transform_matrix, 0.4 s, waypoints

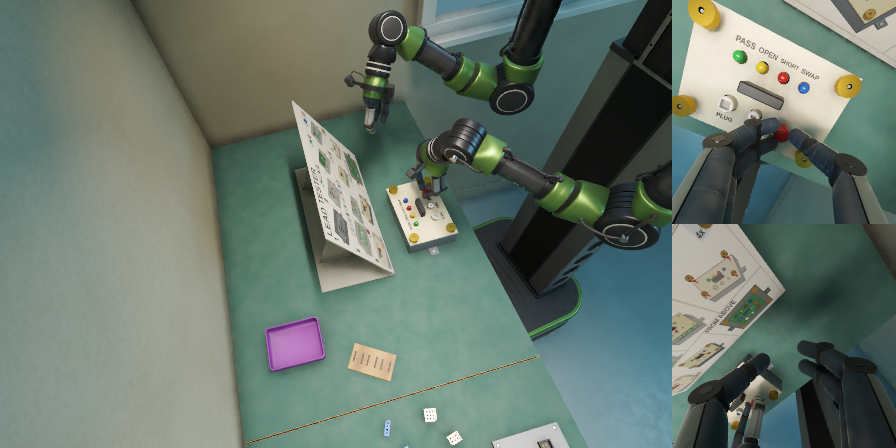R 393 -332 177, 0 0 -100, -74 -68 0, 29, tips 0 -24 145, 12 23 146, -12 23 147. L 338 -141 77, 6 4 -100, 21 -98 -2, 9, tips 0 13 145, 12 -13 146, -12 -13 146. Base. Camera 724 365 926, -13 -51 -85, -92 38 -9
right matrix: 0.676 -0.737 -0.003 0.393 -0.737 -0.676 0.002 -0.332 -0.003 0.001 -1.000 0.177; gripper: 0.029; thumb: 0.000 -0.024 0.145; index: 0.012 0.023 0.146; middle: -0.012 0.023 0.147
left matrix: 0.976 0.208 0.060 0.338 0.206 -0.978 0.037 -0.141 0.066 -0.024 -0.998 0.077; gripper: 0.009; thumb: 0.000 0.013 0.145; index: 0.012 -0.013 0.146; middle: -0.012 -0.013 0.146
base: 0.000 0.000 0.000

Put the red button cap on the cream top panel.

right matrix: 0.676 -0.737 -0.003 0.393 -0.737 -0.676 0.001 -0.332 -0.003 0.002 -1.000 0.177; thumb: 0.000 -0.024 0.146; index: 0.012 0.023 0.147; middle: -0.012 0.022 0.147
left matrix: 0.974 0.217 0.068 0.337 0.215 -0.976 0.031 -0.140 0.073 -0.016 -0.997 0.072; gripper: 0.000; thumb: 0.000 0.010 0.144; index: 0.012 -0.010 0.145; middle: -0.012 -0.012 0.146
